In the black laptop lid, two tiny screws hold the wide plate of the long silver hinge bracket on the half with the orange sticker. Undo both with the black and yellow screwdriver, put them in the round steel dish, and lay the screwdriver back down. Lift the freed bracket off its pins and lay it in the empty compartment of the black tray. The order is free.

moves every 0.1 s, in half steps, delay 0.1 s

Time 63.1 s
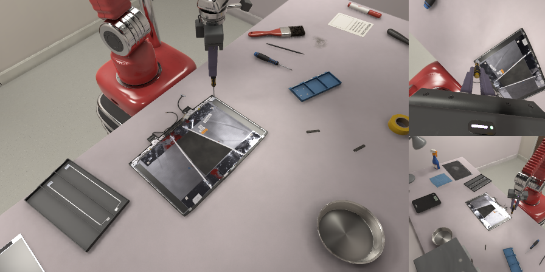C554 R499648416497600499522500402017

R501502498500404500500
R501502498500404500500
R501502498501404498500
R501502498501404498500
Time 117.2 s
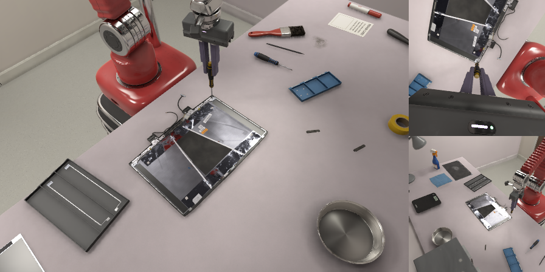C554 R498648416501600503404500529017

R497508501502402501500
R497508501502400501500
R497508501500400500500
R497508501500400500500
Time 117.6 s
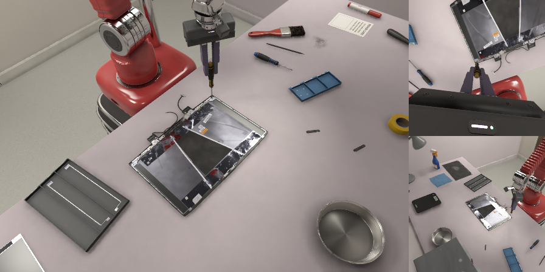C554 R497648416498600503410500457017

R497508501500426500500
R498508499502466501500
R498508499500490500500
hold
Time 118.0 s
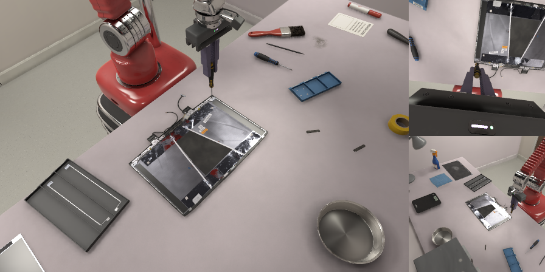C554 R497648416498600503429500429017

R499508502
hold
R499500502
R499488502
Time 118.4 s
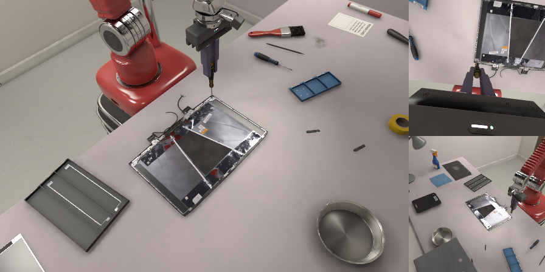C554 R497648416498600502429500429017

R500484500500526500500
R502486501500566500500
R502494501500592500500
R502496501500598500500
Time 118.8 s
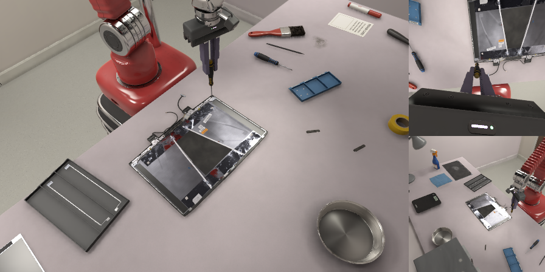C554 R497646416499600503407500464017

R502498501500598500500
R502498501500596500500
R503498499500594500500
R501498498500594500500
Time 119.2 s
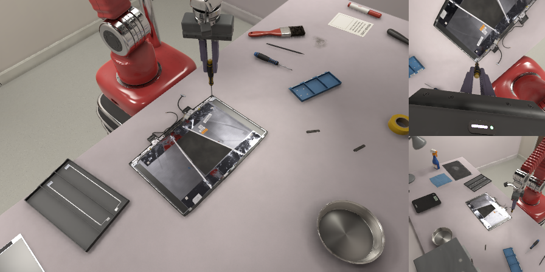C554 R498646416501600504406500535017

R500498500500596500500
R500496500500594500500
R501496498500592500500
R501498498500592500500
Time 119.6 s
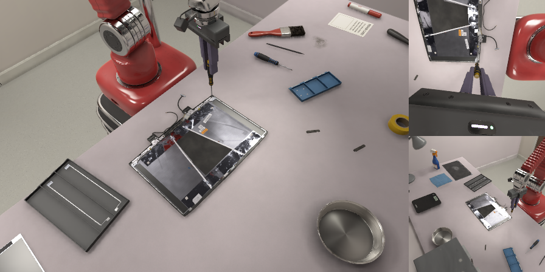C554 R498646416503600502452500588017

R501498498499590502500
R501498498499590502500
R501498498500592500500
R501498498500592500500
